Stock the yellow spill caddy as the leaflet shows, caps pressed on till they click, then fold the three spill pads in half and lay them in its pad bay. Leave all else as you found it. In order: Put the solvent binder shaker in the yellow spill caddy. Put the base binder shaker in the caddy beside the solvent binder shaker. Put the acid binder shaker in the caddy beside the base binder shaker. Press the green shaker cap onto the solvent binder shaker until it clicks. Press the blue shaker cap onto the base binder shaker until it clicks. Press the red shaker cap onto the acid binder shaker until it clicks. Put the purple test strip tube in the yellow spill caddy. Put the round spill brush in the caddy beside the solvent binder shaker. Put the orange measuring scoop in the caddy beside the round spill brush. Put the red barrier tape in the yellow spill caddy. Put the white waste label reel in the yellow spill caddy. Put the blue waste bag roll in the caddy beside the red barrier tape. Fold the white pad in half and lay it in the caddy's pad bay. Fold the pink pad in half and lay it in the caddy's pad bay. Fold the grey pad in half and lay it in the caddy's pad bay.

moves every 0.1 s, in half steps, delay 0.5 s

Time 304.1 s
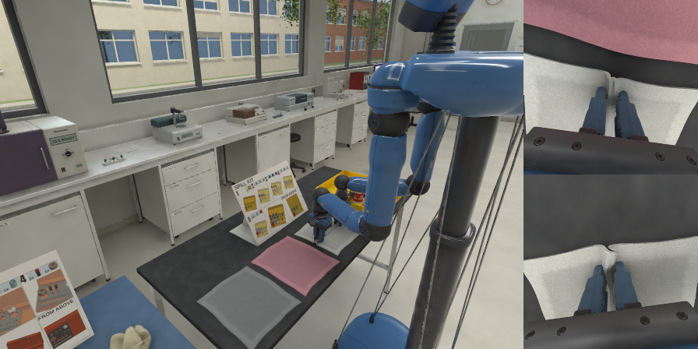C523 R592702572500600500574501432016e668637547 L561702540500600500426500567017e593637467

hold
R500506500 L498506499500500500497
hold
L501508498500500500497
hold
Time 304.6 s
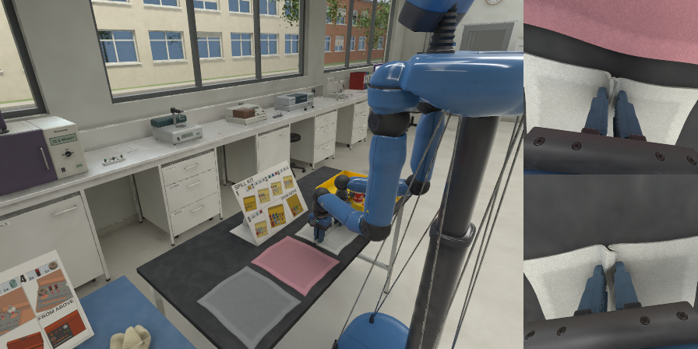C523 R592702572500600500574501432015e668637547 L561702540500600500426500568014e593637467

L499506497
hold
hold
hold
hold
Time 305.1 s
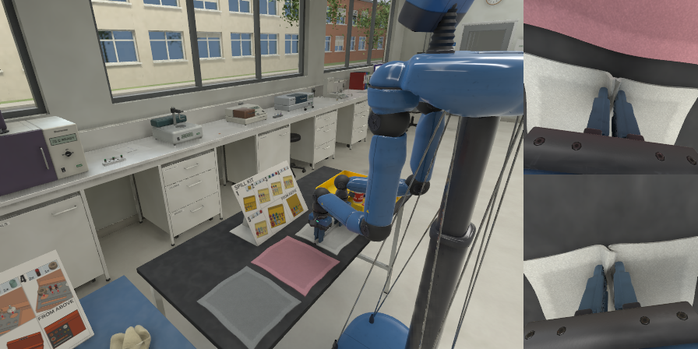C523 R592702572500600500574500432014e667637548 L561702540500600501426499568010e593637467

R500506500500500500493 L501508498498500499495
R500506500500500500493 L501508498498500499495
R500506500500500500493 L501506498500500500495
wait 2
R500506500498500499495
R500506500498500499495
R500506500500500500495
hold
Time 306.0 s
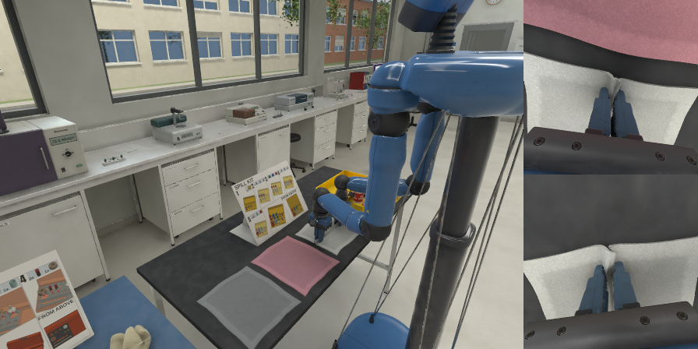C523 R592702572500600500574500432010e667637547 L561702540500600501426499568008e593637467

hold
hold
hold
R500496500 L498496499
R500484500 L498486499
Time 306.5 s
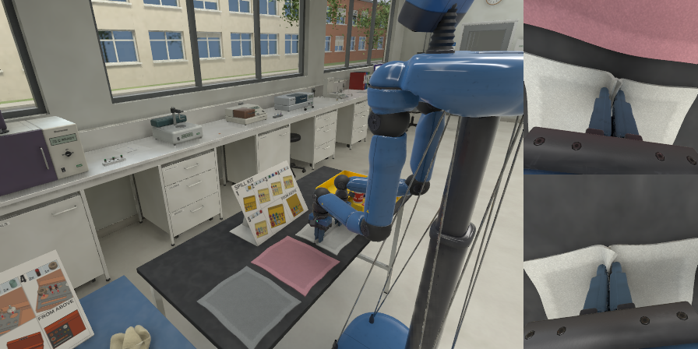C523 R592702572500600500574500432007e667637547 L561702540500600501426499568008e593637467

R500470500 L500470500
R500456500 L501456498
R499452502 L500452500
R498452503 L497454501
R495454504503500502500 L495454504501500503500
R494454506504500505500 L494454506504500505500
R494454506504500505500 L493454505506500506500
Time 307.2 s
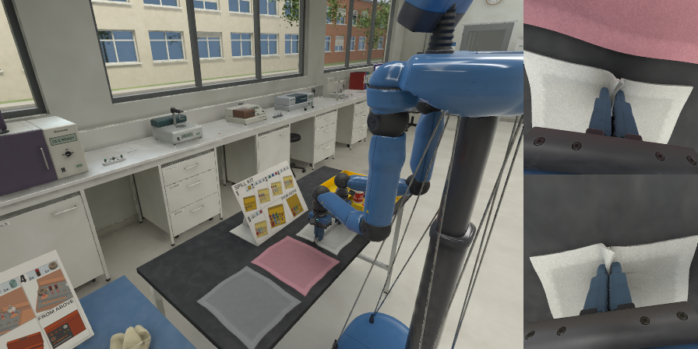C523 R592699572500600500574500432007e668637547 L561699540500600500426500568008e593637466

R494454506504502505500 L494454503504500505500
R494454506506502506500 L494452506504500505500
R493454508506500506500 L494452506505500507500
R492454507504500505500 L493454505505500507500
R492456507504500505500 L493456505504500505500
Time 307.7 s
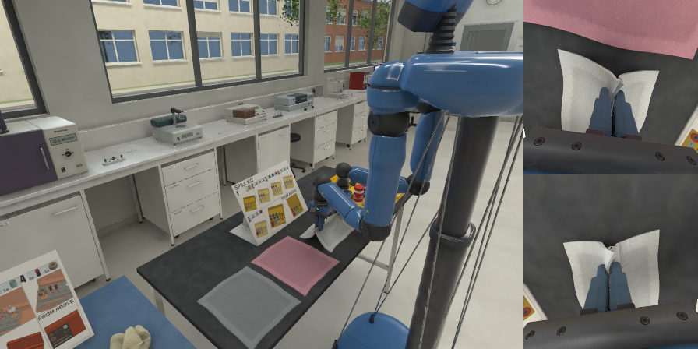C523 R591685573498600502574503432007e668637547 L560686541498600502426497568008e593637467

R494464506505500503500 L494464506503500504500
R495474504505500503500 L496476503503500504500
R499486502 L497488501
L500496500
hold
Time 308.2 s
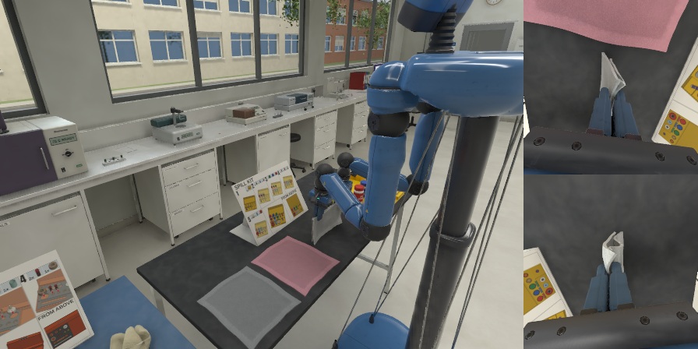C523 R589672575493600506573510432007e666637548 L559672542493599507427490567008e592637467

hold
hold
hold
R500500500
hold
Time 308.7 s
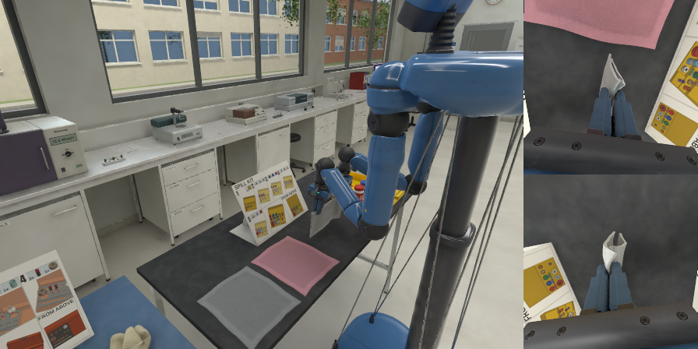C523 R588666576490599509573513433007e665637548 L558666543491599509427487567008e592637469

hold
hold
hold
hold
hold
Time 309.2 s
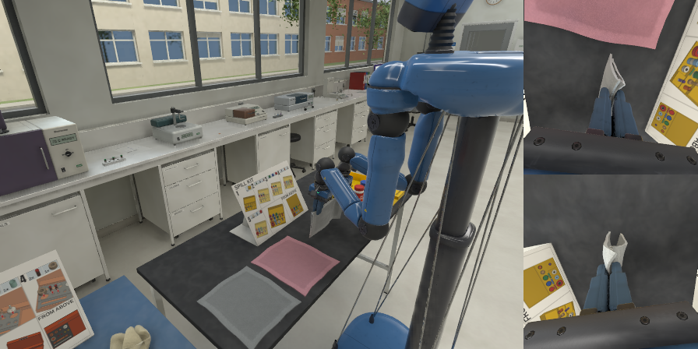C523 R588666576491599509573513433007e665637548 L558667543491599509427487567008e592637469

hold
hold
hold
hold
hold
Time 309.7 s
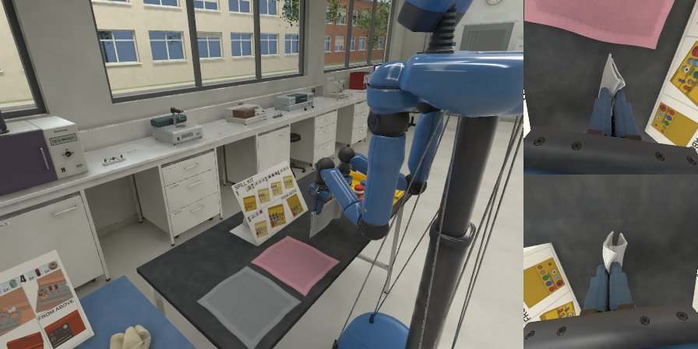C523 R588666576491599509573513433007e665637548 L558667543491599509427487567008e592637469

hold
hold
hold
hold
hold
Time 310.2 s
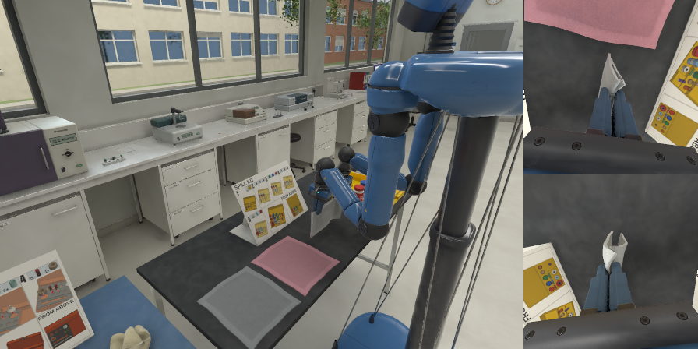C523 R588666576490599509573513433007e665637548 L558667543491599509427487567008e592637469

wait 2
R500494512 L500494512501500503500
R502488524503500504500 L501488523503500504500
R502482538504500505500 L502482538504500505500
R503478548504500505500 L503476548504500505500
R502476554506500506500 L503474552506500506500
R502476554506500506500 L502476554506500506500
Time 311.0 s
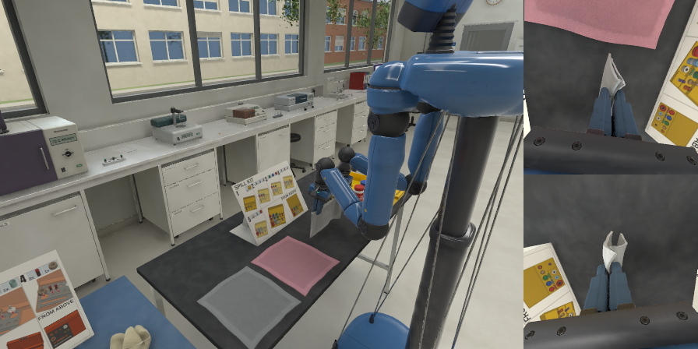C523 R588666576490599509573513433007e665637548 L558667543491599509427487567008e592637469

R503476552506500506500 L503476552506500506500
R503476552506500506500 L502474549506500506500
R503474552506500506500 L504474550506500506500
R503474552506500506500 L503474552506500506500
R503476552506500506500 L503476552505500507500
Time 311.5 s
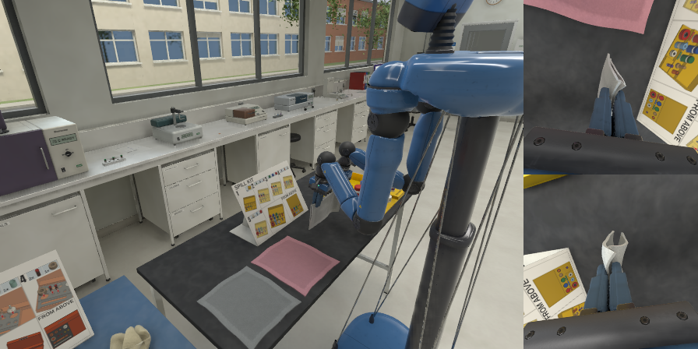C523 R589662587487598512572518433007e663637549 L558661554487598512428482567008e589636477

R504476550506500506500 L502476549503500506500
R503480540505500503500 L503480540504500505500
R502486529503500502500 L500486528
R501492514 L501492514
R501496503502500501500 L501496503502500501500
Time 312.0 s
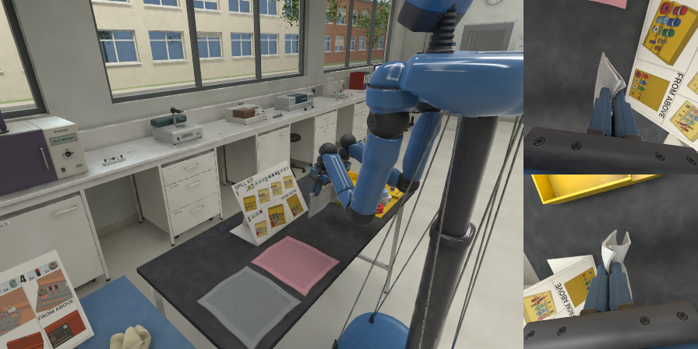C523 R589655601481597517571525434007e658636553 L559655568482597517429475566008e587634489

hold
hold
hold
hold
hold
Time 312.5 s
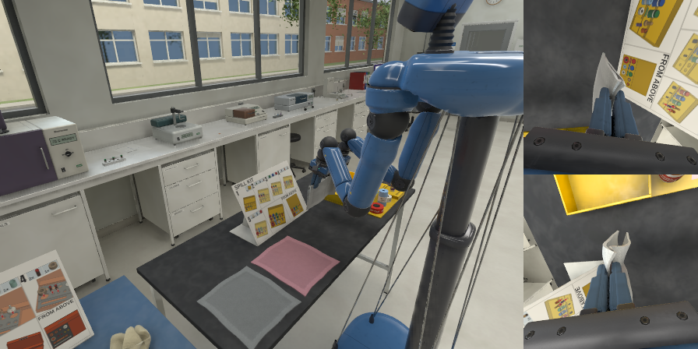C523 R590650611479596519570529435007e655636556 L560650578479596519430471565008e586632498

R500500500 B500496500
B500489500
B501480500
B501472500
B501465500
